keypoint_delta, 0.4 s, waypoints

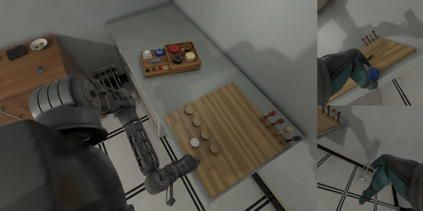R 342 572 -440, 0 100 0, 95 0 31, 96, tips 15 -12 123, 21 106 124, 4 106 125, -13 107 122. L 148 713 39, 31 94 16, -82 35 -44, 36, tips 15 -11 125, 15 -81 126, 6 -43 74, -10 -40 66. Base. Head 72 64. Camera 1501, 0 90 44, 100 0 0

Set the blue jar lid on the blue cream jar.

R500500500t500500500i500500500m500500500r500500500 L502506502496501497503498501t500500499i500499500m500500500r500499500 B500500500 E499500
